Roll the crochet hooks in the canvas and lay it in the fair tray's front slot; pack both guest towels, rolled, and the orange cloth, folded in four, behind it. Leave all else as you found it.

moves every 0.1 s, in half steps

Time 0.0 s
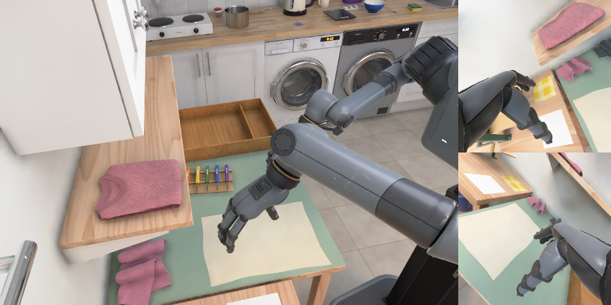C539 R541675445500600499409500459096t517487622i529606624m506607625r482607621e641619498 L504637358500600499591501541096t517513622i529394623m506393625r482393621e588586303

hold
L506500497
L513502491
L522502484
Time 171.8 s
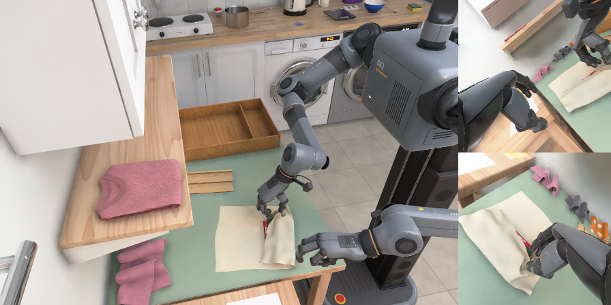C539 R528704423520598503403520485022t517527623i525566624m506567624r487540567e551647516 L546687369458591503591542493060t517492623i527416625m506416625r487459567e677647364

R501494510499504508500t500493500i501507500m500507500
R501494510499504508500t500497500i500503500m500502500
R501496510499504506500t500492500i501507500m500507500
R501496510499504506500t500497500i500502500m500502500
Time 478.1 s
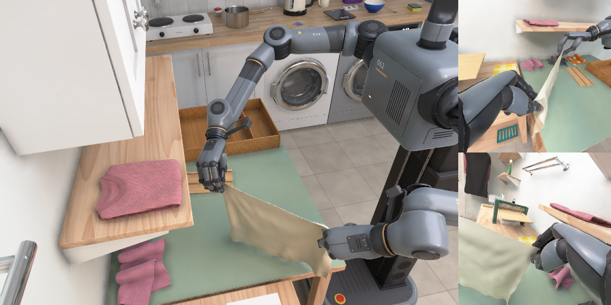C539 R486662411517587454454466418000t516547620i524555624m506554623r487551621e535603522 L552662369492579561598495519000t516458624i524447626m506453624r486457556e670618341

R510542539501498506500 L513542543495496494500e506488499
R510540535501498506500 L512538537493494495500e497454488
R509532529 L511532525494494497500
R507526525500498502500 L509526525498496498500
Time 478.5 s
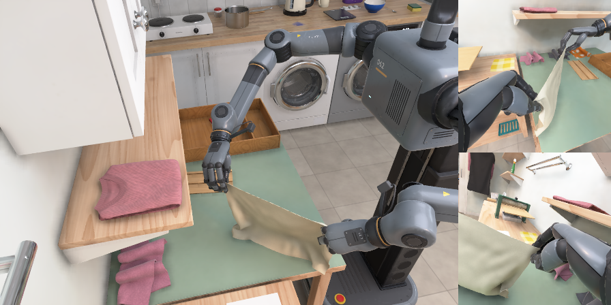C539 R488670418514588454456464418000t516547620i524555624m506554623r487551621e537609529 L554670376493582557597493523000t516458624i524447626m506453624r486457556e669612340

R506524521500498502500 L507522525500496498500e438356466
R506524521500498504500 L509524527498498496500e428352461
R507534529500498504500 L511538551499502494500e445448478
R508544539500498504500 L509542543496496496500e481524490
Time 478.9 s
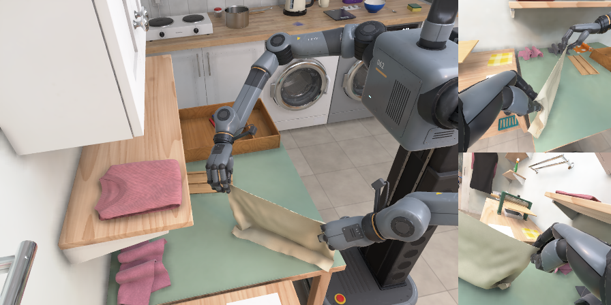C539 R490677424513588455458463417000t516547620i524555624m506554623r487551621e539614533 L556677383494583555596490525000t517458624i524447626m506453624r486457556e660595335

R512542539499498506500 L512542539494492497500e487542493
R514540539499498506500 L514542539496492496500e485540492
R514542537501496506500e510518517 L512542539496494496500e481540494
R510544537501496506500e518526520 L512542537493494495500e481544494
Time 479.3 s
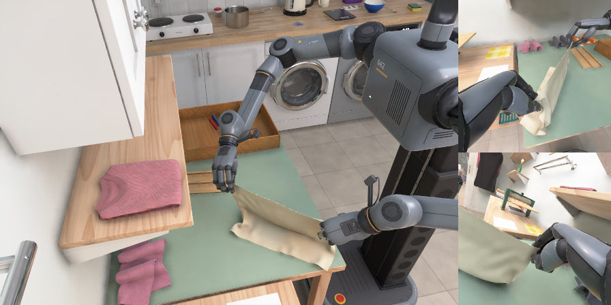C539 R492686432509589455462461416000t516547620i524555624m506554623r487551621e543620539 L559686392494586551594488531000t517458624i524447626m506453624r486457556e656604333

R508542535500498504500e522534522 L512542537493494495500e481548496
R510542535500498504500 L512540539495494494500e486556501
R509534531501498506500 L514538539495494492500e490560505
R509534529501498506500 L514536539493494493500e495566511
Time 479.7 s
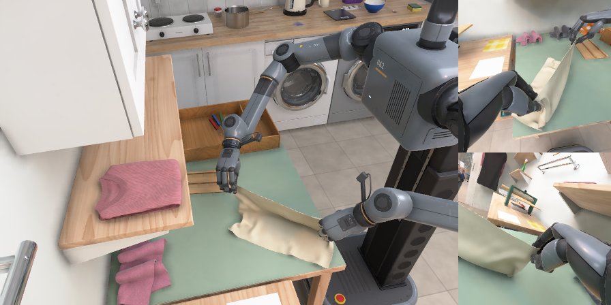C539 R494694440506589455465460415000t516547620i524555624m506554623r487551621e548626544 L562695400496588547592486536000t517458624i524447626m506453623r486457556e653616333

R507532527500496504500 L512534541493494495500
R505530526500496504500 L510530541495494494500
R502526522501498506500 L510526541495496494500
R502522518501498506500 L511522543493496495500
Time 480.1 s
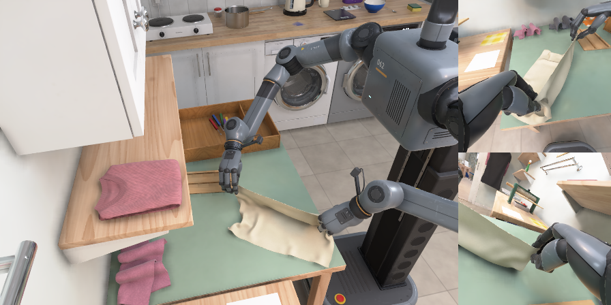C539 R495701445504590456469459414000t516547620i524555624m506554623r487551621e551630546 L564702409497590543590484540000t517458624i524447626m506454623r486457556e653632338

R501518514500498504500 L511520545493494495500
R499512510498496504500 L511518545496492496500
R499512508501496506500 L511516545498492496500
R497512506501496506500 L511512547498492496500
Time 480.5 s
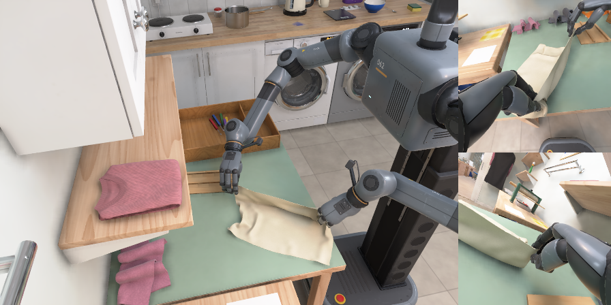C539 R495704447501590456472458414000t516547620i524555624m506554623r487551621e553633546 L566705419497592540587483546000t517458624i524447626m506454623r486457556e653646346

R497510506500496504500 L511512549496492496500
R497510506500496504500 L511512549496492498500e490548541
R497508506500494504500 L509510551498494498500
R496508504500494504500 L507510550498494498500
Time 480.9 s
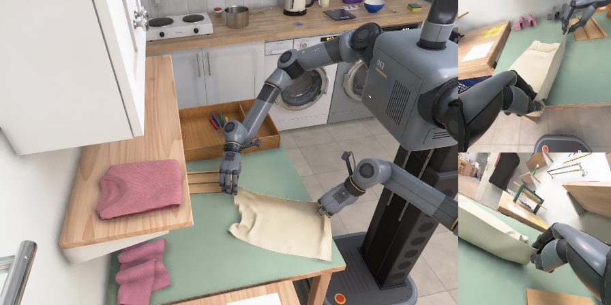C539 R494706449500590456477457413000t516547620i524555624m506554623r487551621e553634545 L568708430497593537584483551000t517458624i524447626m506454623r486457556e652656356

R494506505501496506500 L507510550496492496500
R496506504500496504500 L507508550496492496500
R496506504500496504500 L505506548498492498500
R496504502500496504500 L501504546498492498500
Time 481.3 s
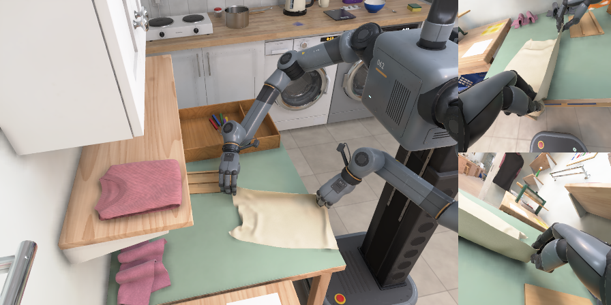C539 R493707450499590456481456412000t516547620i524555624m506554623r487551621e553635544 L570710439496594534581483556000t517458624i524447626m506454623r486457556e650665367

R498504502500496504500 L499504546498494498500
R498502502500498504500 L499504544498496498500e480524542
R498504502500498504500 L501502544498496498500e480520540
R498504502500498504500 L499502544500494498500e484518542
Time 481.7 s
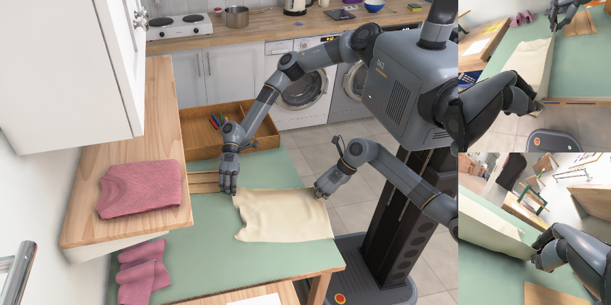C539 R492708450497590456485456412000t516547620i524555624m506554623r487551621e553636544 L570710450496595532578483560000t517458624i524447626m506454623r486457556e646671377

R498502502500498504500 L498502542500494498500
R498500502500498504500 L498502540498496498500
R498500502500498504500 L498502536
L495502533500496500500
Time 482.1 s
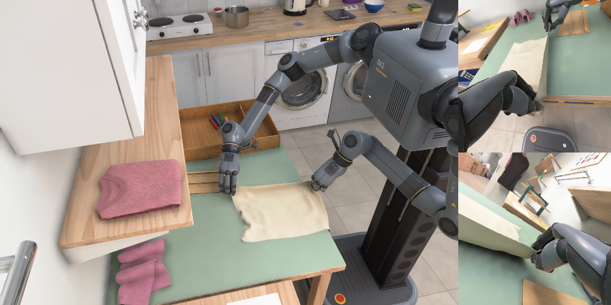C539 R492708451495590456487456411000t516547620i524555624m506554623r487551621e553636544 L569711459496595531576483562000t517458624i524447626m506454623r486457556e643674387

R500502500502498502500 L497500526500496500500
L498500520
L497500514500498500500
L499500508
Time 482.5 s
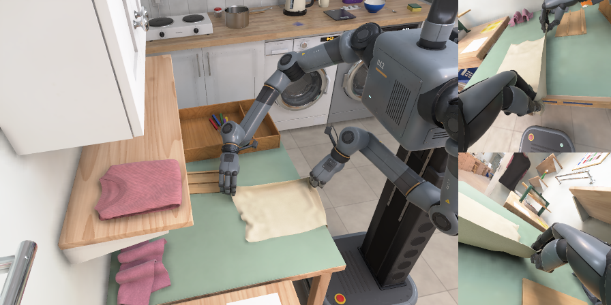C539 R492709451495590457488457411000t516547620i524555624m506554623r487551621e553636544 L568711463495595531575483564000t517458624i524447626m506454623r486457556e642675392

L500500504
L500500502
hold
hold
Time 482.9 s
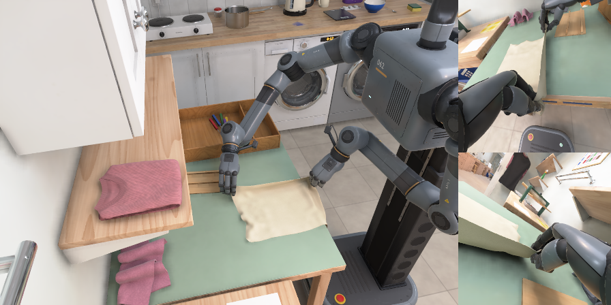C539 R492709451495590457488457411000t516547620i524555624m506554623r487551621e553636544 L568711463495595531575483564000t517458624i524447626m506454623r486457556e642675392

hold
hold
hold
hold
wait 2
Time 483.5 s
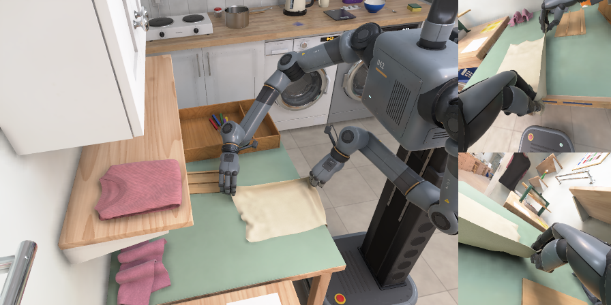C539 R492709451494590457488457411000t516547620i524555624m506554623r487551621e553636544 L568711463495595531575483564000t517458624i524447626m506454623r486457556e642675392

R500500502498500502500 L500500500498498498500
R500502502 L500500502
R500504502498498500500 L499502506498498498500
R502504502 L499502508498498498500
